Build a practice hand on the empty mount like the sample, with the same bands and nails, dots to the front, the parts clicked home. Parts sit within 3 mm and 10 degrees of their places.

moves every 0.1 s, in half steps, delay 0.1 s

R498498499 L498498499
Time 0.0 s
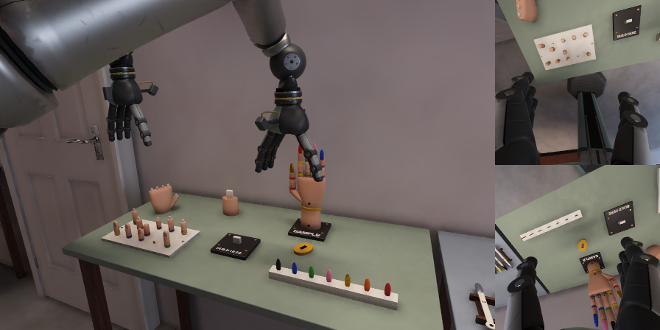C516 R522555422500600500426501567126t500425645i523574647m500574647r477574647e500467352 L424537452500600500573500432126t500576645i523426647m500426647r477426647e350447459

R498494499 L498494499
R499484498e500488506 L499484498e504486501
R499468496e499472504 L499470496e507470502
R499454496e497460505 L499456496e504460501
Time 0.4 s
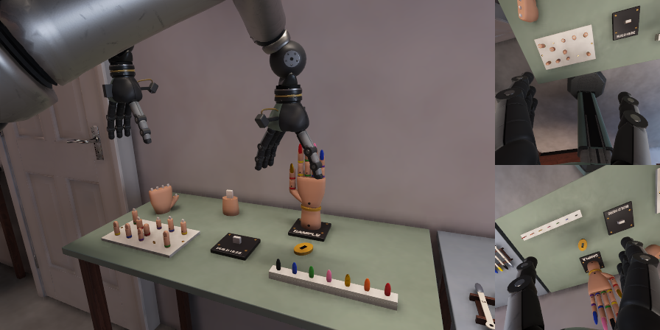C516 R523553423500600500426501567126t500425645i523574647m500574647r477574647e500466352 L424534452500600500573500432126t500576645i523426647m500426647r477426647e350446459

R497446497e496458507 L497446497e503456497
R498448499e496458507 L498446499e503456497
R498456499e498462507 L498456499e504460501
R499458498e498462507 L500458500e506460500
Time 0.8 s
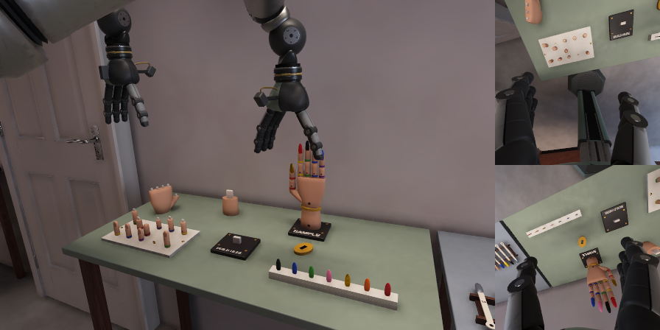C516 R522542422500600500426501567126t500425645i523574647m500574647r477574647e500456352 L424524452500600500573500432126t500576645i523426647m500426647r477426647e349436458

R499460498e498464507 L499460498e506460500
R498458499e498464507 L499458498e504462501
R497462497e500466506 L499462498e505464503
R497460497e498464507 L497460497e505462503
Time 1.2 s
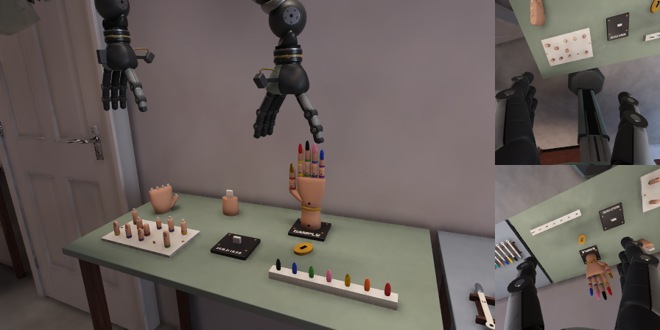C516 R523533423500600500426501567126t500425645i523574647m500574647r477574647e500447352 L424515452500600500573500432126t500576645i523426647m500426647r477426647e349427458

R498462499e498464507 L497462497e504462501
R498468499e500468508 L499468498e507464502
R499482496e502482508 L499482498e507478504
R499494498
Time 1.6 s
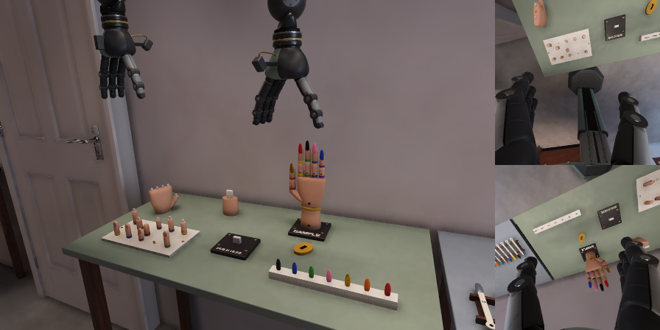C516 R522526422500600500426501567126t500425645i523574647m500574647r477574647e500439352 L424508452500600500573500432126t500576645i523426647m500426647r477426647e350419459

L498500499
hold
hold
hold
B502497502
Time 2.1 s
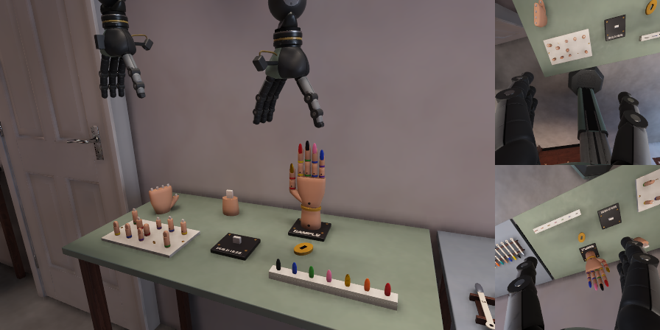C516 R522526423500600499426501567126t500425645i523574647m500574647r477574647e500438352 L424508452500600500573500432126t500576645i523426647m500426647r477426647e350418459

B508490509
B517481518
B526472526
B533464532
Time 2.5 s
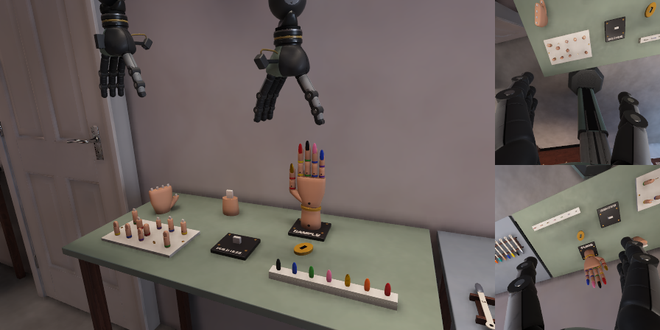C516 R524525426501600500424501565126t500425645i523574647m500574647r477574647e505438355 L424507453501600500575499434126t500576645i523426647m500426647r477426647e352418458

B538458537
B541455540
B542455542
L493496496 B542455542
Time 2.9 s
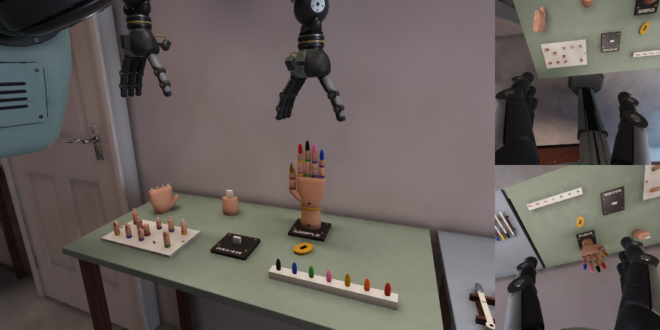C516 R540526443500600499418500557126t500425645i523574647m500574647r477574647e526438370 L438508459500600500582500442126t500576645i523426647m500426647r477426647e364418455

B539458540
B535462536
B529468529
B522475522
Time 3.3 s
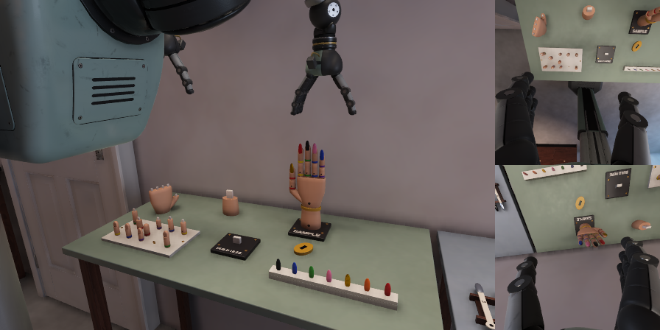C516 R551526462500600500411500546126t500425645i523574647m500574647r477574647e547438388 L449508466500600500588500453126t500576645i523426647m500426647r477426647e375418453

B513485514
B505494505
hold
hold
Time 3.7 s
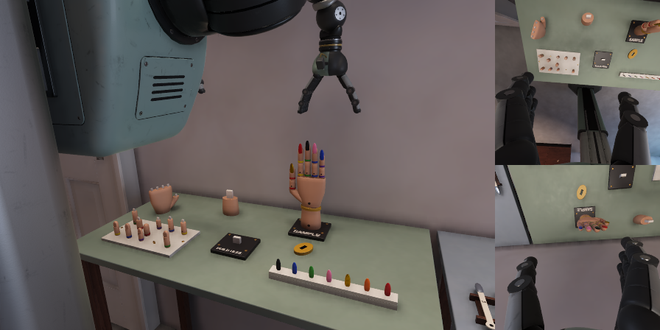C516 R556526470500600500409500542126t500425645i523574647m500574647r477574647e555438396 L453508469500600500590500457126t500576645i523426647m500426647r477426647e379418453

hold
hold
hold
hold
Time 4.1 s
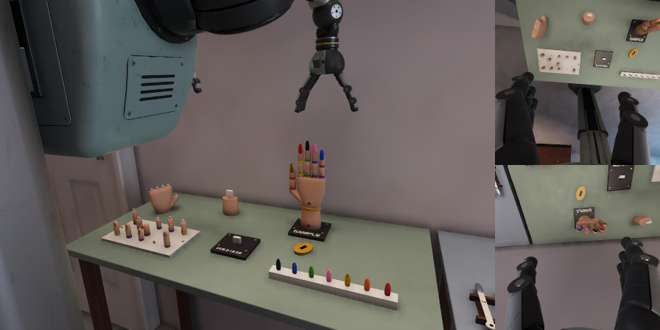C516 R555525470501600500409501542126t500425645i523574647m500574647r477574647e555438396 L452507468500600500590500457126t500576645i523426647m500426647r477426647e379418453

hold
hold
hold
Rt500501500i500499500m500499500r500499500 L503512503t500498500i500502500m500502500r500502500
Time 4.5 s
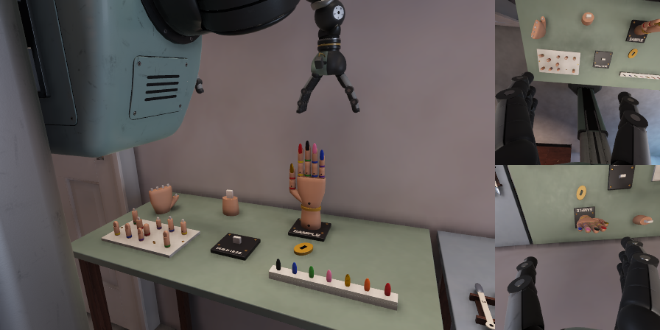C516 R555526470500600500409501542126t500425645i523574647m500574647r477574647e555438396 L452508469500600500590500457126t500576645i523426647m500426647r477426647e380418453

Rt500505500i500495500m500495500r500495500 L510530512500496500500t500495500i500505500m500505500r500505500
Rt500508500i500492500m500492500r500492500 L516546520500488500500t500492500i500508500m500508500r500508500
Rt500510500i500490500m500490500r500490500 L520556528500480500500t500490500i500510500m500510500r500510500
Rt500510499i500490499m500490499r500490499 L520560528501470502500t500490500i500510500m500510500r500510500
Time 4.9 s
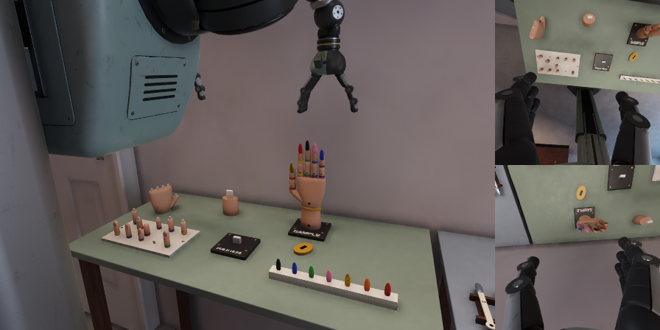C516 R555526470500600500409501542121t500430645i523568647m500568647r477568647e555438396 L454514471500600500592500461122t500571645i523432647m500432647r477432647e383421456

Rt500508499i500490499m500490499r500490499 L520562526502462501500t500492500i500510500m500510500r500510500
Rt500507500i500490500m500490500r500490500 L519562524502460499500t500493500i500510500m500510500r500510500
Rt500506500i500490500m500490500r500490500 L520560526502460499500t500494500i500511500m500511500r500511500
Rt500507500i500489500m500489500r500489500 L520560528500458500500t500493500i500511500m500511500r500511500
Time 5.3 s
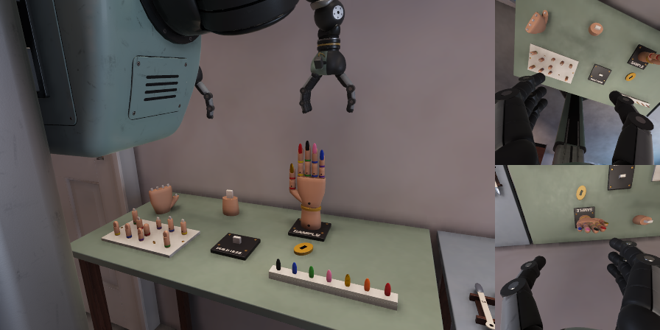C516 R555526470500600500409501542096t500441645i523554647m500554647r477554647e555438396 L460529479499600500599501490096t500559646i523446647m500446647r477446647e392431464

Rt500508500i500495500m500495500r500495500 L520562528500458500500t500493500i500511500m500511500r500511500e541542522
Rt500508499i500495500m500495500r500495500 L520562526502458499500t500492499i500511500m500511500r500511500
Rt500509499 L521560525502460499500t500491499i500505500m500505500r500505500
Rt500501500i500497500m500497500r500497500 L520560526500460500500t500490500i500505500m500505500r500505500
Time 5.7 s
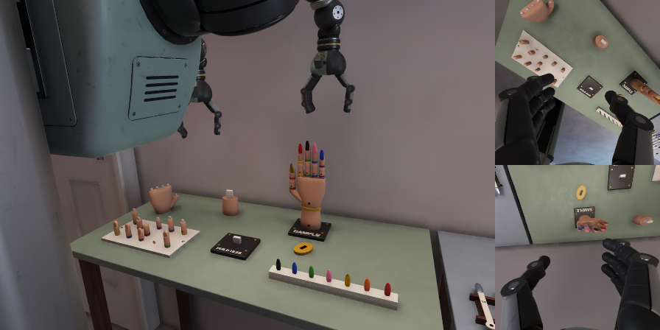C516 R555526470500600500409501542081t500448645i523546646m500546646r477546646e555438396 L464542484499600499598501518078t500553646i523458647m500458647r477458647e398438468

Rt500515500i500489500m500489500r500489500 L520560526501458502500t500490500
Rt500501500i500499500m500499500r500499500 L520562528501458502500t500498500
Rt500502500 L520562528502460499500t500485499i500510499m500510499r500510499
Rt500499500 L520560526502460499500t500498500i500501500m500501500r500501500
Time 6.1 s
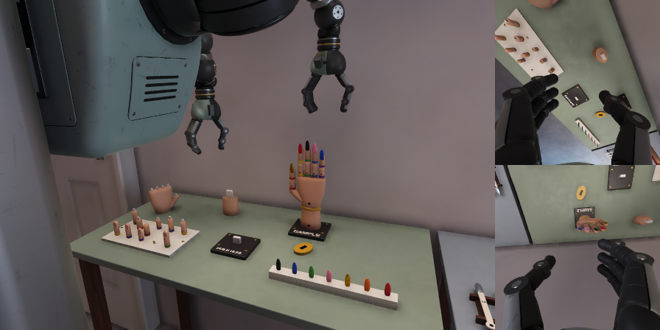C516 R555526470501600500409501542065t500456645i523539647m500539647r477539647e555438396 L469556491498600498588503548064t500544645i523462647m500462647r477462647e406449471

L520560526500460500500t500499500i500499500m500499500r500499500
L520560526500458500500t500501500i500496500m500496500r500496500
L520560526502458499500
L520560528502460499500
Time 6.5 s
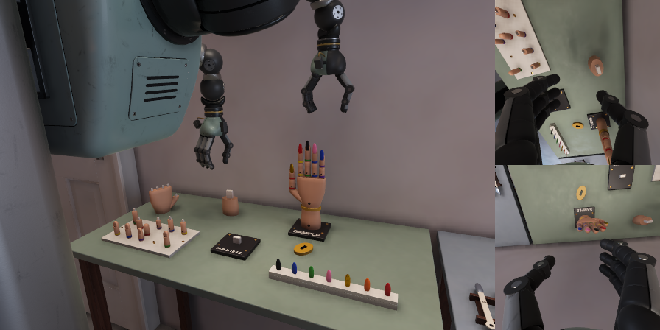C516 R555526470501600500409501542070t500455645i523543646m500543646r477543646e555438396 L474570497498600497568503573058t500540645i523464647m500464647r477464647e413462473

L518560528500462500500
L520562526500468500500
L520558526502476499500
L514546521502486499500
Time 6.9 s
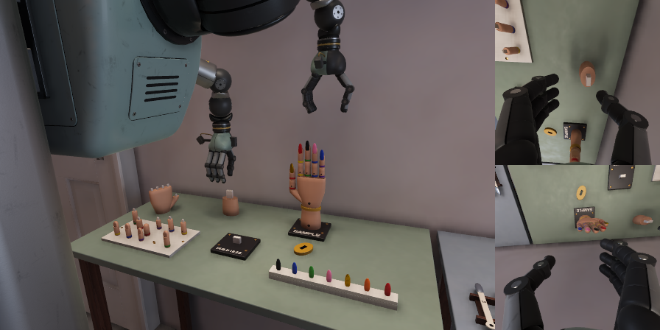C516 R555526470500600500409501542070t500455645i523543646m500543646r477543646e555438396 L479585504499600496543504590059t500539645i523463647m500463647r477463647e425478471

L510534514500494500500
L504516505502498499500
hold
L498496499
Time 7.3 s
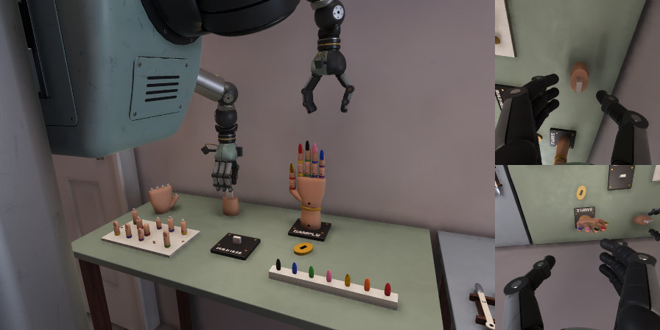C516 R555526470500600500409500542070t500455645i523543646m500543646r477543646e555438395 L481592507499600497538503592059t500539645i523463647m500463647r477463647e429483469

hold
hold
hold
hold
R497498497 L496498495
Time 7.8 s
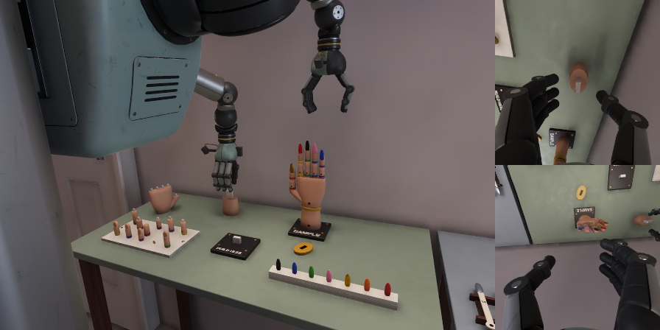C516 R555526470500600500409501542070t500455645i523543646m500543646r477543646e555438396 L481591507499600497539503592059t500539645i523463647m500463647r477463647e429483469

R496498495 L494496493
hold
hold
hold
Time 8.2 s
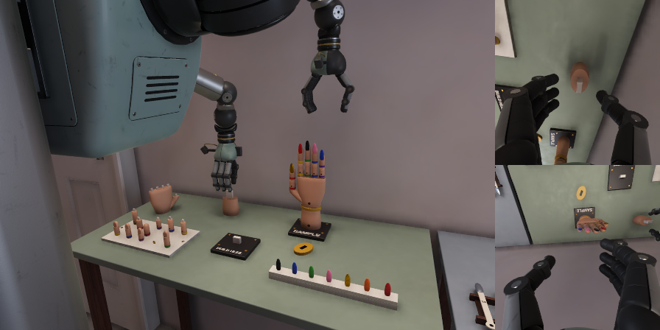C516 R555526470500600500409501542070t500455645i523543646m500543646r477543646e555438395 L481591507499600497539503592059t500539645i523463647m500463647r477463647e428482469

hold
R497498497
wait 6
L499510498
L499522498
L499534498
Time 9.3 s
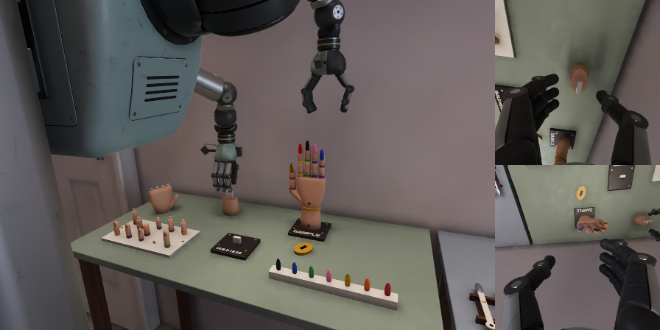C516 R555526470500600500409501542070t500455645i523543646m500543646r477543646e555438395 L481592507499600497539503592059t500539645i523463647m500463647r477463647e429483469

L499542498499500498500
L498546499
L497544497500500500500t500498500i500502500m500502500r500502500
L499536496t500495500i500505500m500505500r500505500
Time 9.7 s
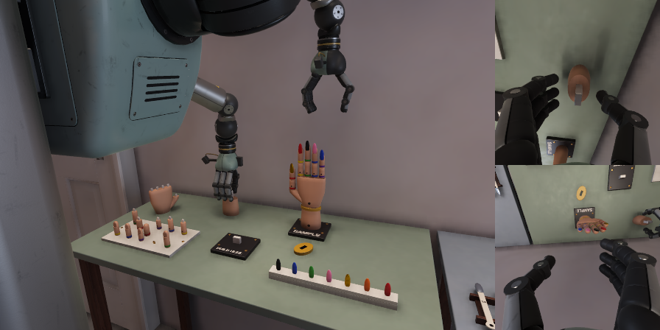C516 R555526470500600500409501542070t500455645i523543646m500543646r477543646e555438395 L481601507499600496539503592059t500539645i523463647m500463647r477463647e432491466

L497524497t500495500
L497512497t500495500i500505500m500505500r500505500
Lt500495500i500505500m500505500r500505500
Lt500495500i500505500m500505500r500505500
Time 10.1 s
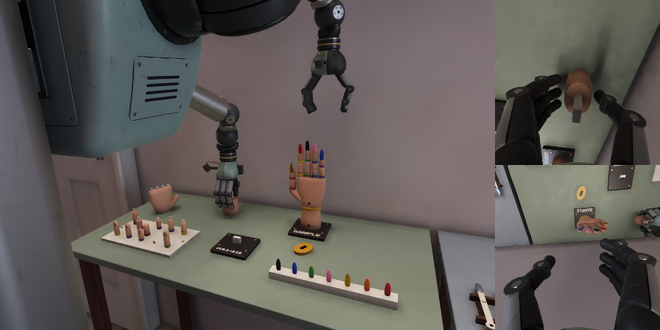C516 R555526470500600500409501542070t500455645i523543646m500543646r477543646e555438395 L482608507499600497539503592050t500535645i523467647m500467647r477467647e435496463

Lt500495500i500505500m500505500r500505500
Lt500494500i500505500m500505500r500505500
Lt500498500i500505500m500505500r500505500
Lt500500499i500505500m500501500r500505500
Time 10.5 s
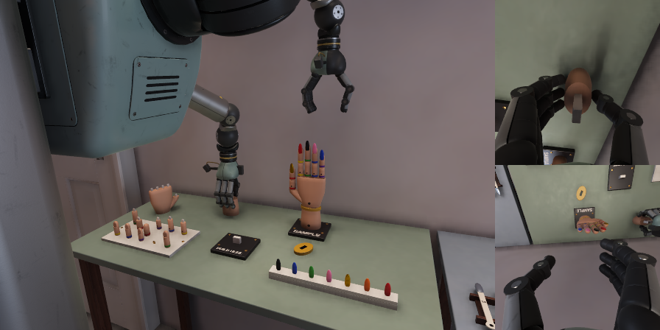C516 R555526470500600500409501542070t500455645i523543646m500543646r477543646e555438395 L482608507499600497539503592041t500530645i523473647m500472647r477473647e435496463

Li500505500r500505500
Li500505500r500505500
Li500505500r500505500
Lt500500501i500501500r500505500
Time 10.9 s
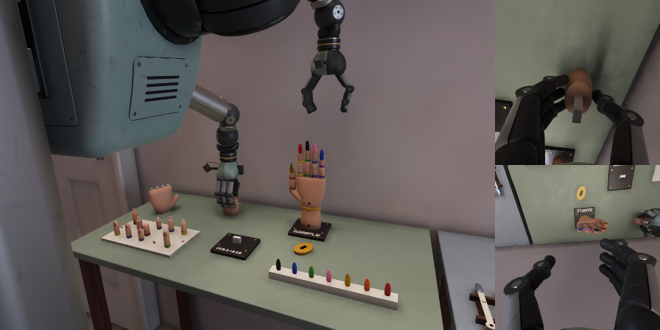C516 R555526470500600500409501542070t500455645i523543646m500543646r477543646e555438395 L482608507499600497539503592041t500531645i523479647m500473647r477479647e435496463

Lr500505500
Rt500502500i500498500m500498500r500498500 L496496495t500499500i500501500r500501500
Rt500505500i500495500m500495500r500495500 L497486488500498500500t500484496i500509498m500508498r500506498
L497478480500494500500t500472490i500515495m500515496r500512495
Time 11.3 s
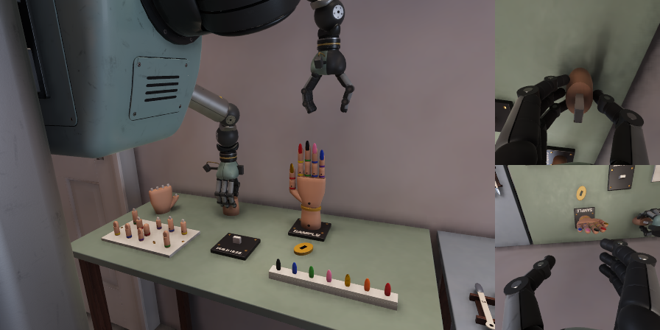C516 R555526470500600500409501542070t500455645i523543646m500543646r477543646e555438395 L482607507499600497539503592042t500533646i523479647m500473647r477483647e435496463

Rt500505500i500495500m500495500r500495500 L499474467500478500500t500475491m500513496
Ri500498500m500498500r500498500 L502476456500458500500t500473489i500515494m500514495r500514494
Rt500516497i500492499m500492499r500492499 L504478453500440500500t500470488i500518493m500517495r500516494
Rt500502500i500498500m500498500r500498500 L504482453500426500500t500467485i500520492m500518494r500518492
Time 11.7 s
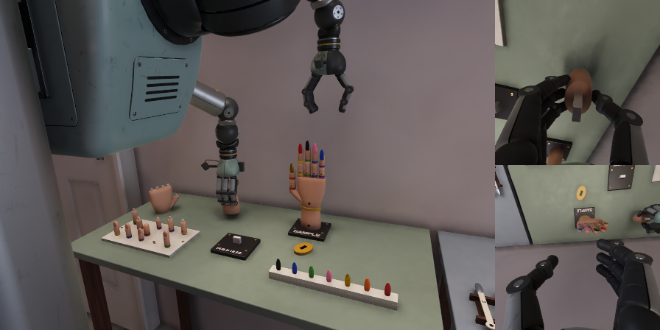C516 R555526470500600500409501542060t500460645i523538647m500538647r477538647e555438395 L482603501500600497522503597037t500529644i523481647m500475646r477484646e428492468

L502486456500422500500t500464482i500521491m500520493r500519491
L502486456500422500500
L505486457500420500500t500464483i500522491r500519492
Ri500501500m500501500r500501500 L505488457498420501500
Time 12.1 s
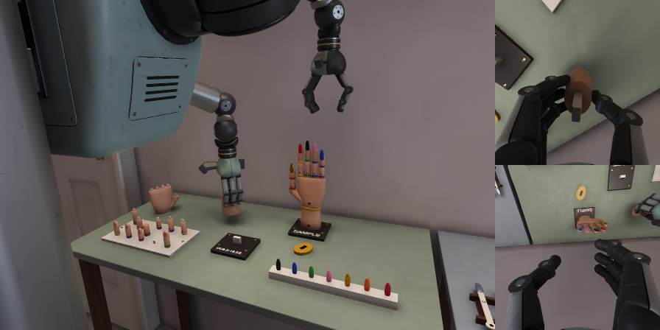C516 R555526470500600500409501542054t500464645i523535646m500535646r477535646e555438395 L483600491502600497465503594036t500528644i523481647m500475646r477484646e420493470

L504488455498422501500
L502488456500422500500
L504488455500420500500
L504488455500420500500e495512497
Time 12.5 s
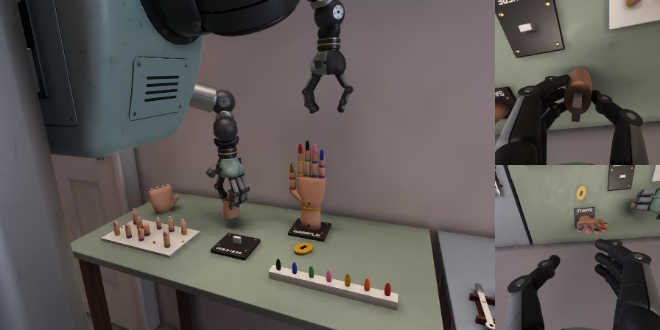C516 R555526470500600500409500542055t500463645i523536646m500536646r477536646e555438395 L485597482503600498418503558036t500528644i523481647m500475646r477484646e416498470

L505490457500420500500e502498499
L505490457500420500500e509488502
L506490455500420500500e515480502
L506490455500422500500e515486500
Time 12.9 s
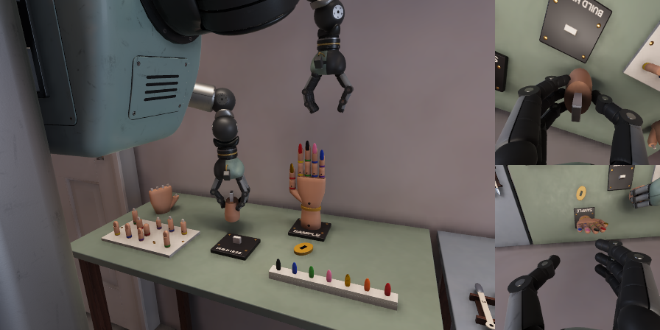C516 R555526470500600500409501542055t500463645i523536646m500536646r477536646e555438395 L486596473503600500400503501036t500528644i523481647m500475646r477484646e415498471

L505490457500422500500e514490498
L503492458500420500500e520484499
L504492455500420500500e520492497
L506494453500422500500
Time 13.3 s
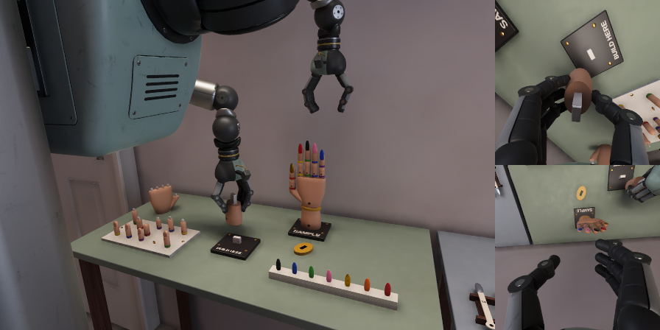C516 R555526470500600500409501542055t500463645i523536646m500536646r477536646e555438395 L487594464503600502417503445036t500528644i523481647m500475646r477484646e418495471

L506494448499434498500
L506498446499452498500e518512491
L504510462500472500500e523496494
L500518479e519498495
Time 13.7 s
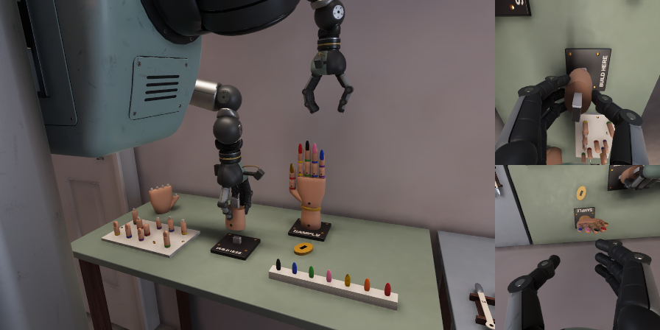C516 R555526470500600500409501542055t500463645i523536646m500536646r477536646e555438395 L489593453502600503453503412036t500528644i523481647m500475646r477484646e421498469

L500514492
hold
hold
hold
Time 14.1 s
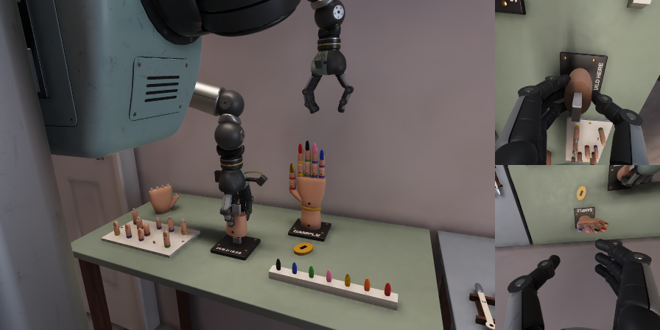C516 R555526470500600500409500542055t500463645i523536646m500536646r477536646e555438395 L489597450502600503457503410036t500528644i523481647m500475646r477484646e423498468

hold
hold
hold
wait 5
L496502501501500498500
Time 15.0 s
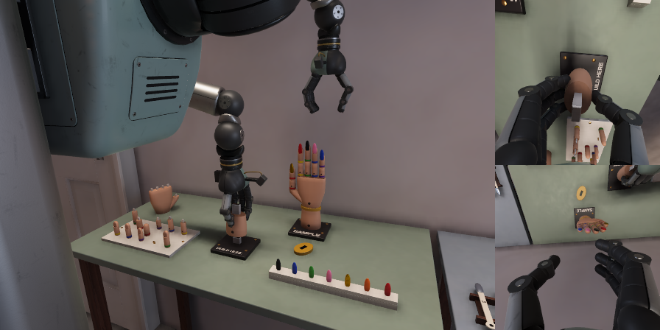C516 R555526470500600500409501542055t500463645i523536646m500536646r477536646e555438395 L489596450502600503456503410036t500528644i523481647m500475646r477484646e423498468

L496506501502500493500
L496512499502500493500
L496516499
L496516499501500498500
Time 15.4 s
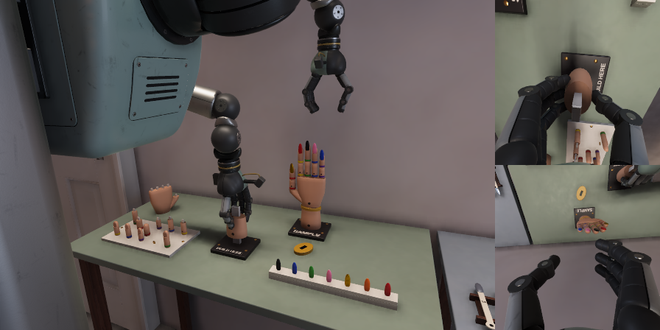C516 R555526470500600500409501542055t500463645i523536646m500536646r477536646e555438395 L489599451505600504457506410036t500528644i523481647m500475646r477484646e420499469

L499510498
L499504498
hold
hold
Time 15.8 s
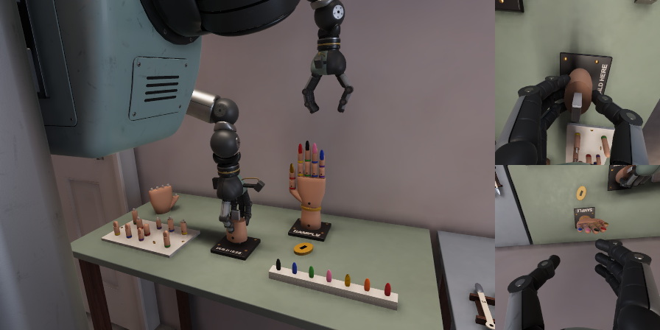C516 R555526470500600500409500542055t500463645i523536646m500536646r477536646e555438395 L489601451506600504457506410036t500528644i523481647m500475646r477484646e420501468

L498504499
L498512499
L499522498
L499526498
L498524499
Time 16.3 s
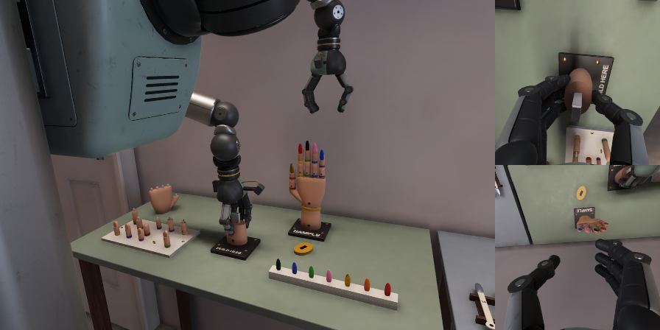C516 R555526470500600500409501542055t500463645i523536646m500536646r477536646e555438395 L489604451506600504457506410036t500528644i523481647m500475646r477484646e420502468

L498528499
hold
L499526498
hold
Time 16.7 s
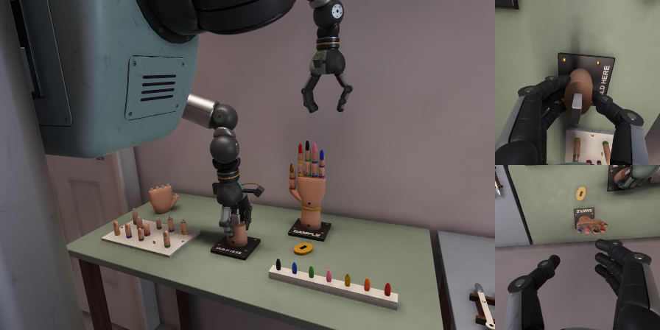C516 R555525469501600500409501542055t500463645i523536646m500536646r477536646e555438396 L489605451507600504457507410036t500529643i523481646m500475646r477484646e420503467

hold
L498516499
L498506499
L499498496
